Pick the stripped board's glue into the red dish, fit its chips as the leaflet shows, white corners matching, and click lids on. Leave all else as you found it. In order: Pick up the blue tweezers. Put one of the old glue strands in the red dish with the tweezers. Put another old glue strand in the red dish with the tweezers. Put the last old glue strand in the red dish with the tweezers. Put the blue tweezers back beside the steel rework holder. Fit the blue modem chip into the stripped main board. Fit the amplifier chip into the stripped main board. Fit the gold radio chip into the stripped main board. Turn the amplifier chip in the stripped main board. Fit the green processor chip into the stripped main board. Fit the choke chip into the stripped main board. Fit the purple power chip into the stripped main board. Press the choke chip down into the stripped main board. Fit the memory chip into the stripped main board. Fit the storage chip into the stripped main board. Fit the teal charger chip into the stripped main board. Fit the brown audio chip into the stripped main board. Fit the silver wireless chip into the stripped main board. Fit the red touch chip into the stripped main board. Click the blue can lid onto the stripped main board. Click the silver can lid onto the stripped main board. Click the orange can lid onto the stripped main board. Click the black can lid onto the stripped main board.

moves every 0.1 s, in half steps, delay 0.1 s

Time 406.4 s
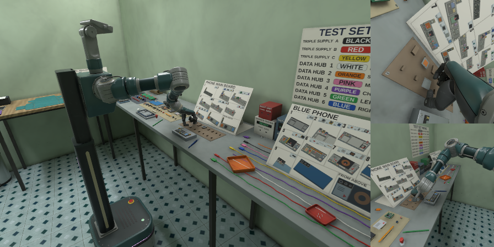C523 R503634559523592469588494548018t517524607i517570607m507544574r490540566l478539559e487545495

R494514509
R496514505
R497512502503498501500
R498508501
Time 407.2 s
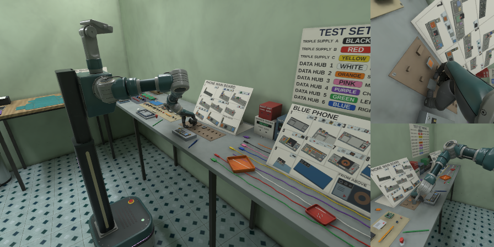C523 R502638561523592469587494548018t517524607i517570607m507544574r490540566l478539559e487547496

Rt500503499i500498500
Rt500505499i500495500
Rt500505500
Ri500495500
Rt500498500i500499500
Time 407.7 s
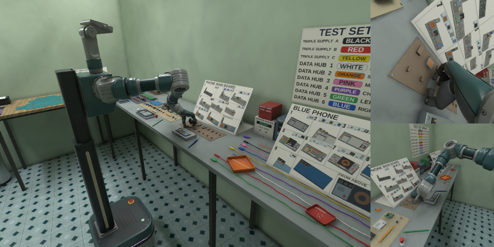C523 R502638560523592470587494548013t517527606i517566608m507544574r490540566l478539559e487547496

Rt500500499i501498499m500500499r500500499l501500499
Ri500498499m500500497r500500497l501500498
Rt500502499i500497499l501500497
Rm500500497r500500497
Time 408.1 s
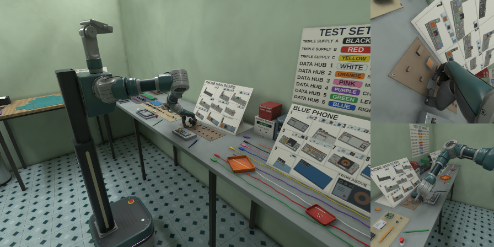C523 R502638560523592470587494548013t517527606i518565607m507544572r490540564l479539558e487547496

R497492502m500500497r500501498l500501498e499490503
R497486502r500501498
R497476502
R496476500
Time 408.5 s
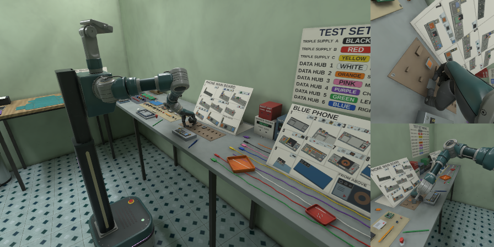C523 R502636561523592470587494548013t518527606i517566608m507544569r490541561l479540555e487545496

R496482500
R498492501
hold
R498498501
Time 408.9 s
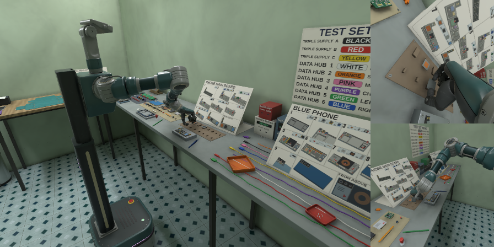C523 R502633561523592470587494548013t518527606i517566608m507544569r490541561l479540555e486544496

hold
R497492499
R496482498t499500499
R491478478507500503500i500498499
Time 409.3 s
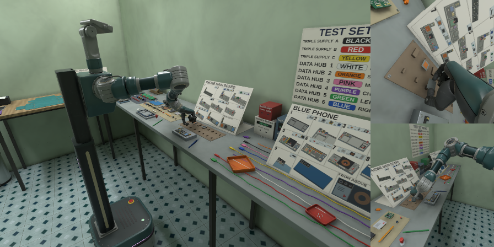C523 R502633561523592470587494548013t518527606i517566608m507544569r490541561l479540555e486543496

R481486446516498511500m500500501r500500501e499510400
R474494413525498517500l500499501e489528339
R469498397530496521500e467550308
R467498398531496523500m500500501r500500501e444546304
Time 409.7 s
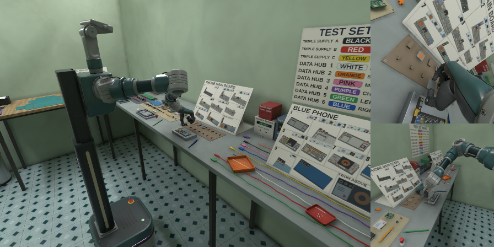C523 R497630546514598484587496549013t517527606i517565608m507544570r490541562l478540556e484547467

R467500405530496521500e424544321
R472500421525498517500e419532355
R479502440517498513500m500500501l501500501
R487506464511500510500
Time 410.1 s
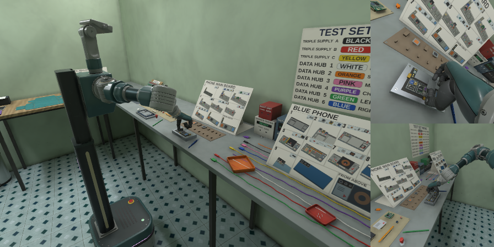C523 R492631530502600502586498550013t517527606i517565608m507544570r490541563l479539557e469554438

R494510483
R497510492501500502500
hold
hold
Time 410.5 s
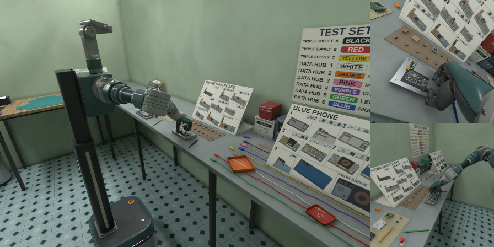C523 R491632527499600504586499550013t517527606i517565608m507544571r490541563l479539557e466555435

hold
R497502502502502499500
R497506502503504498500t500500501r500500501
R497508502502504496500
R496506500
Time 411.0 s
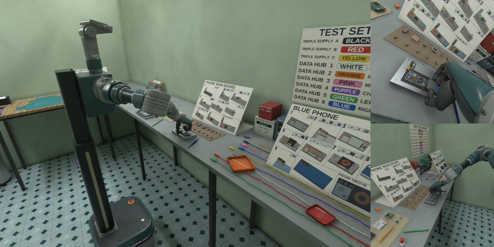C523 R491633527500600505587497549013t517527606i517565608m507544571r490541563l479539557e466555435

Rm500500501
Ri500499500
Rm499500500
Rt500499500i500501500m500500499
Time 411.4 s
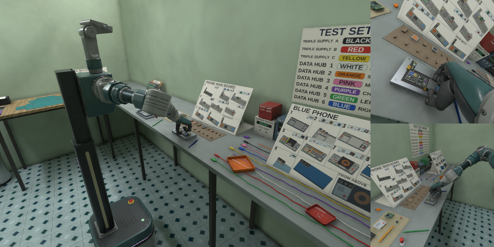C523 R491634527501600505587497549013t517527607i517565608m507544572r490541564l479539557e467555435

R498500501t500498500
Rt500497500i500502500
Rt500499500i500503500m500500501
Rm500500502r500500501l500500501
Rm500500503r500500502l500500502
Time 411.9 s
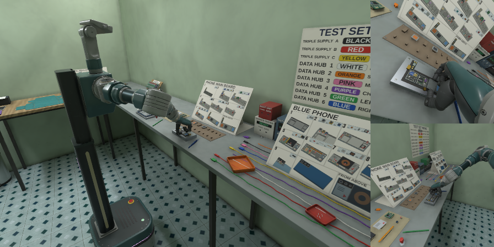C523 R491634527501600505587497548017t517524607i517568608m506543571r490541564l479539557e467555435

hold
R497492499501502497500
R497486499500502496500t501503500i500497500
R497484499500500496500t500505500i500495500
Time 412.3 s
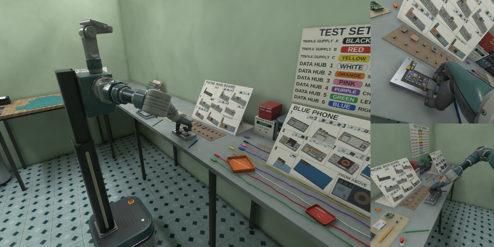C523 R491633527502600505588495548016t517525607i517568608m506543574r490541566l479539559e466555435

R496486500500500496500
Ri500495500
R497496499501500497500t500502499i500496500
hold
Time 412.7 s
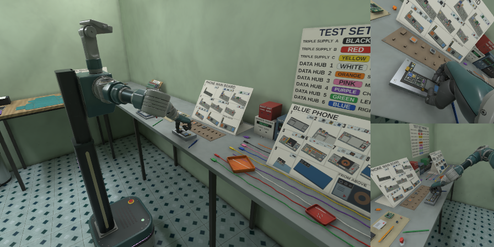C523 R491631527505600505588493548008t517530607i518562608m507543574r490541566l479539559e466555434

Rt500502500
Rt501500500i500499500
Rt500499500
Rt500501500
R497502502500504500500i500498499
R497504502500512500500t501504498i501496498m500500498r500500499l500500499
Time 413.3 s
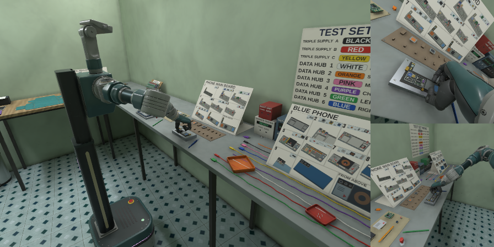C523 R491631527505600505588493548006t517531606i518561608m507543574r490541566l479539559e466555434

R497506502500518500500t500502500i500501500m500500501r500499500l500500501
R497508502500518500500i500501500
R497508499500512500500l500500501
R497506499i500501500
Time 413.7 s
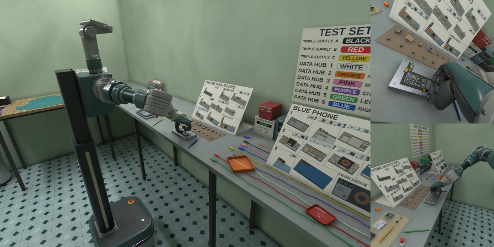C523 R491633527505600505592493538003t517534606i518560607m507543574r490540566l479539560e469556438

R497504499499498498500
R497502499499488498500t500499500
R498500501500482500500
R498500501500480500500
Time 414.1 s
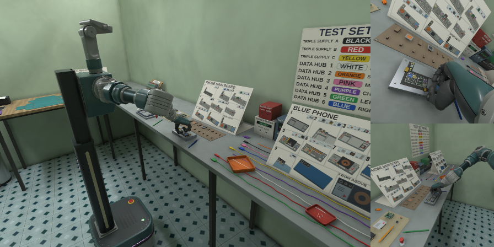C523 R491633527505600505591493540003t517534606i518561607m507543575r490540566l479539560e468556437

R498500501500484500500
Rt500499501
hold
hold
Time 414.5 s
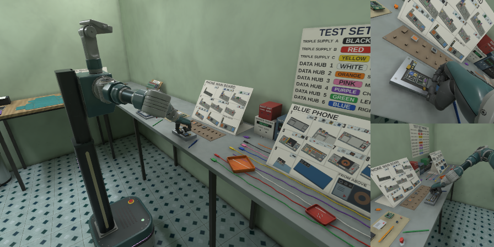C523 R491633527505600505587493549004t518534606i518561607m507543575r490540566l479539560e466556435

Rt500498502
hold
hold
hold
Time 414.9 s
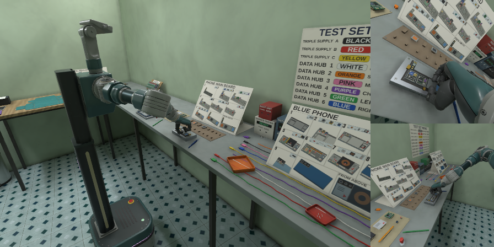C523 R491633527505600505587493549004t518534606i518561607m507543575r490540566l479539560e466556435

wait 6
R497502499
R497506499
R497506499500494500500
R497506499500490500500
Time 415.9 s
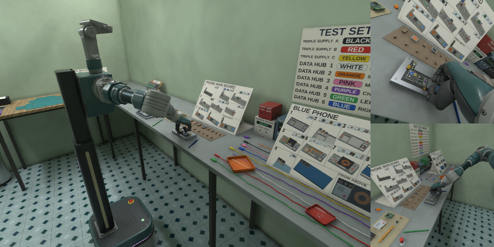C523 R491634527505600505587493549004t518534606i518561607m507543575r490540566l479539560e466556434

R500506500500488500500t499497502
R500504500500486500500i499499501
R499504498499486498500t499498501i499500501
R499506498499488498500t500502500i500498500m500500498l500500499
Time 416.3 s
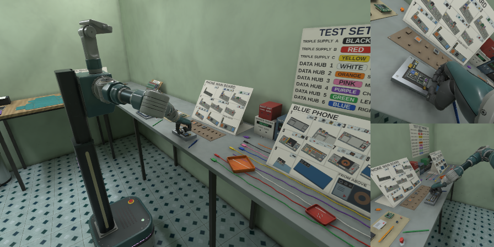C523 R491634527504600506582493557004t518533606i518561607m507543575r490540566l479539560e464556433

R499506498500492500500t501505498i501496498m500500497r500500497l501500497
Rm500500497
Rt500504499m500500497r500500497
Rt500501500i500499500m500500497r500500497l501500497
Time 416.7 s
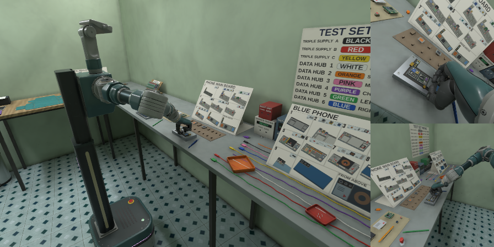C523 R491634527504600506579494561000t518537604i519557606m507543572r491540563l479539557e464556432

Rt500499501i500501501m500500497
R498504501t499497502i499502502m500500497l500500498
R498506501500498500500r499502499l499501499
R498510501500496500500i499503502m500500501r499501501l500501501
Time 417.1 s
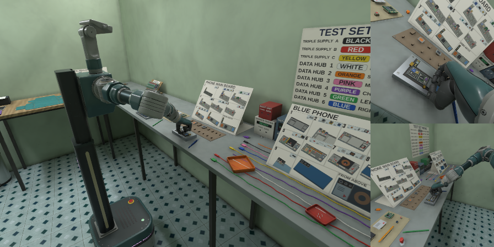C523 R491634527504600506579493561000t518538604i519557606m507544568r491540561l479539555e464556432

R499516498499494498500t500496503
R499516498499494498500m500500503r500500502l500500502
R499516498498496501500t500496503r500500502l500499502
R499516498498496501500m500500502r500500502
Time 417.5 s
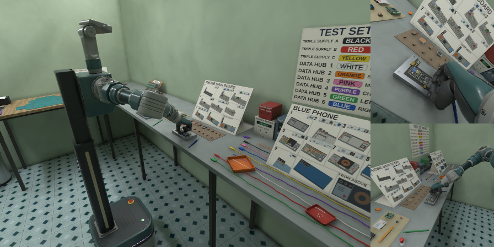C523 R491634527505600506576492564000t518538603i519557605m507543570r490541562l479540556e464556432

R499516498498498501500m500500502
Rr500500501
Rr500500501l500500501
R499508498
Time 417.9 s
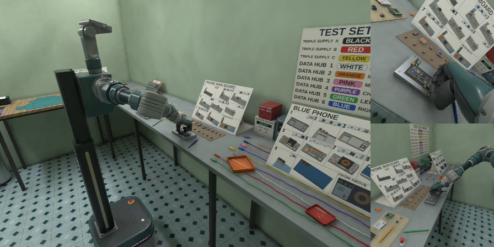C523 R491635527504600506576493565000t518538603i519557605m507543572r490540564l478539558e463556432

R497498499
R497490499498502501500m499500501
R497486499500506500500l501500500
R498484501502510499500
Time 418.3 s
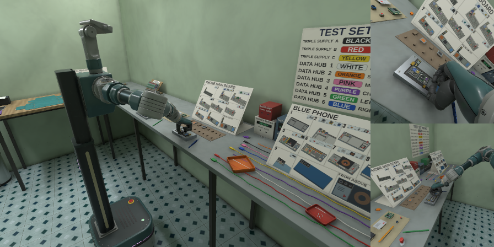C523 R491633527503600506577494564002t518535606i518559607m506543573r490540564l478539558e463556431

R498486501499512498500t500499501i500501501m500500502r500500502l501500501
R498488501499512498500l500500501
Rt500499500i500501500
hold
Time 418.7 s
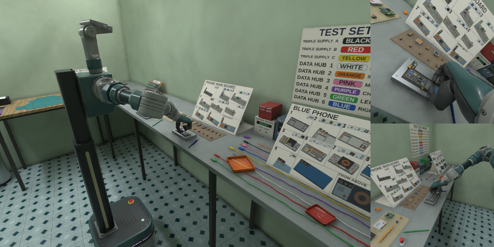C523 R491631527504600505581493558004t517534607i518560608m506543574r490540566l479539559e464556432

hold
hold
R500500512500508500500t500497500i499503500
R505500523501518502500t500491500i499508500
R507500533501530502500t500491501i499508500
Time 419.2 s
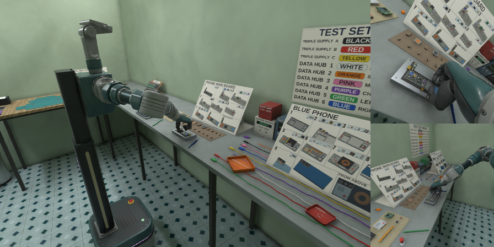C523 R492631529504600506584493553008t517530606i518564608m506543575r490540566l478539559e466555435

R509500537501538502500
R509500537500540500500t500498500
R510500539500540500500
R509500537501542502500
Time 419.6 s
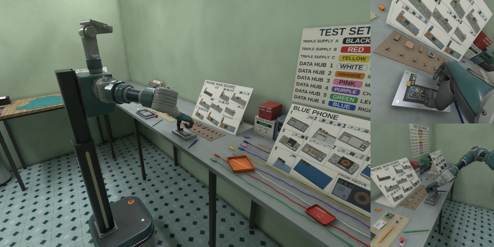C523 R494631536505600506596494529017t517524606i517569608m506543575r490540566l478539559e476556448

R510500539501542502500
R510500539500540500500
R508500540500540500500
R508498540500542500500
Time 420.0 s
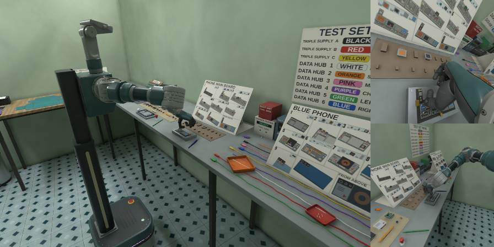C523 R496631544505600506600495500017t517524606i517569608m506543575r490540566l478539559e483558464

R510498539500542500500
R510500539502540499500
R510500539503540501500
R507500538503540501500
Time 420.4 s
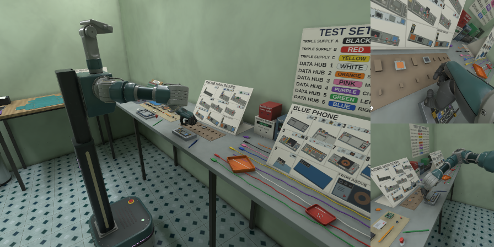C523 R499631552506600506596496471017t517524606i517569608m506543575r490540566l478539559e486561479

R508500540502540499500
R508500540502540499500
R510498539502540499500
R510498539502542499500
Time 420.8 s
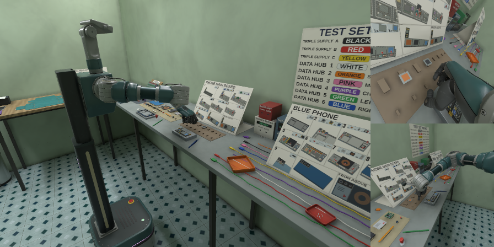C523 R501631560507600505584497445017t517524606i517569608m506543575r490540566l478539559e487564492

R510500539502542499500e495498571
R508500540502540499500e494478577
R511498540502540499500e491468576
R510500539502540499500e487472574
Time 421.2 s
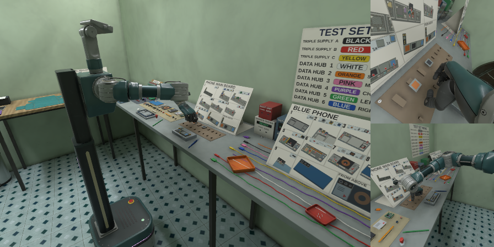C523 R503632568509600504564498424017t517524606i517569608m506543575r490540566l478539559e485561507

R511502536502538499500e484478569
R505510527502526499500e486490549
R503514517
hold
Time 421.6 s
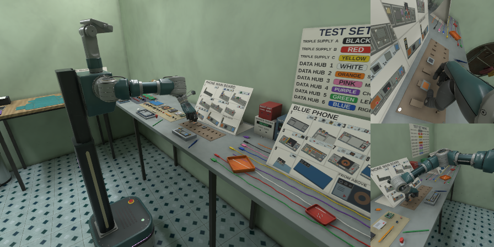C523 R505633574510599504549498413017t517524606i517569608m506543575r490540566l478539559e483558516

hold
hold
R497500502
hold
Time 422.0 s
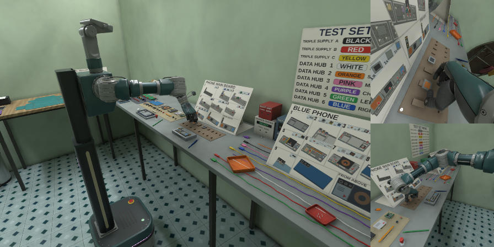C523 R505634574510599504549498413017t517524606i517569608m506543575r490540566l478539559e483559517

R499502503
R504506502
R505512504
R503514505
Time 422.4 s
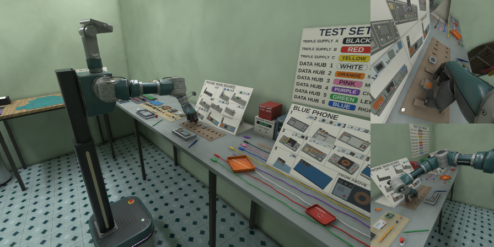C523 R506636574510599504549498413017t517524606i517569608m506543575r490540566l478539559e482559518

R501512502
R498510501
hold
hold
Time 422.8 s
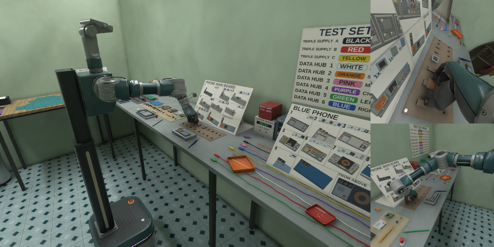C523 R507638575510599504549498413017t517524606i517569608m506543575r490540566l478539559e482561519

hold
Rt500505500i500495500
hold
Ri500495500
Rt500502500i501495500
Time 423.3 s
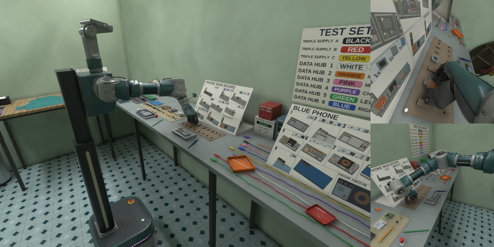C523 R507638575510599504549498413012t517528607i517566608m506543575r490540566l478539559e482561519

Rt500499499i501498499m500500499r500500499
R497500499t500500499i501498498m500500497r500500497l500500498
Rt500502499i500497498
Rt500503499m500500497r500500497l501500497
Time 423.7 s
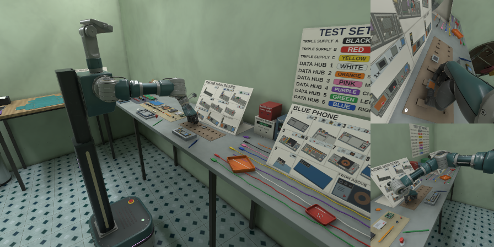C523 R507638575510599504549498413012t517527606i518565607m506543572r490540564l478539558e482561519

R497494499m500500497r500500497
R497488499r500501498l501501498
R497480499m500500498r500501498
R497474499
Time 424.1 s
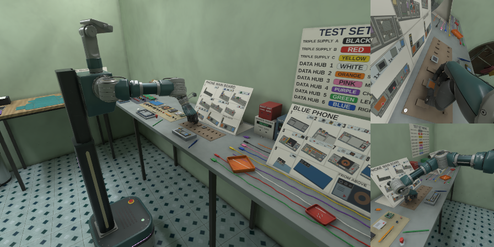C523 R507636575510599504549498413012t518528607i517565608m506543569r490541561l479540555e482560518

R497478499
R498488501
hold
R497498502
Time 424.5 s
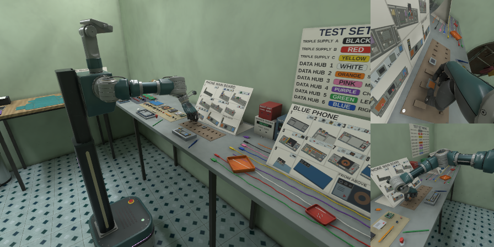C523 R507633575510599504549498413012t518528607i517565608m506543569r490541561l479540555e482558518

hold
hold
R496490498t500501499
R492482491r500500501
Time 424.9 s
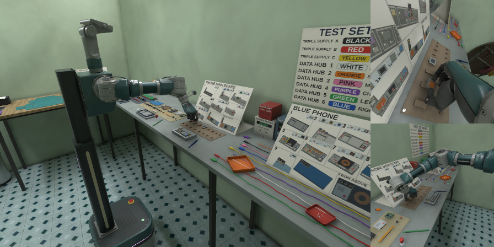C523 R507633575510599504549498413012t518528607i517565608m506543569r490541561l479540555e483558518

R476482470500498500500m500500501
R459490446499494503500i500497499l500499501e515470455
R443496425498492504500r500500501
R438498416498490504500m500500501
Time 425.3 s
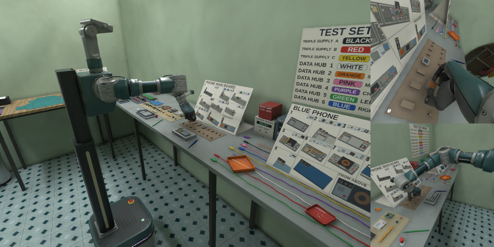C523 R500630565509600504552499415012t518528607i517565608m506543569r490541562l479540556e485553509

R434500414499490506500l500500501
R437500414499492506500m500500501
R441498421498492504500r500500501e504492439
R449500433498492504500e502492447
